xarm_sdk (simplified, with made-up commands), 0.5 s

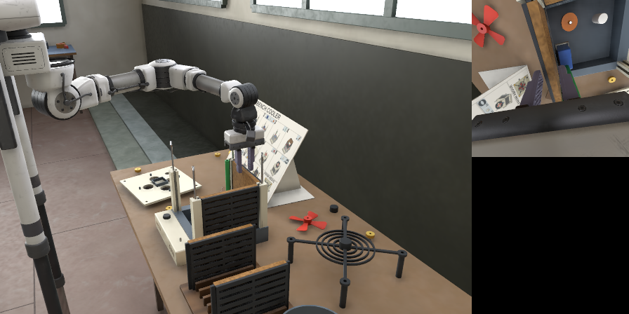R 724 -226 197, 0 0 -100, -100 0 0, 27. Base. Camera 231 -1260 725, 38 84 -40, 91 -42 -2
arm.set_servo_cartesian([724.1, -225.5, 196.7, -179.8, 0.1, -90.3])
arm.set_gripper_position(210)
base.move(0.0, 0.0, 0.0)

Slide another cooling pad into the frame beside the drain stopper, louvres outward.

arm.set_servo_cartesian([673.2, -282.7, 227.0, -179.8, 0.1, -80.7])
base.move(0.1, 0.0, 0.0)
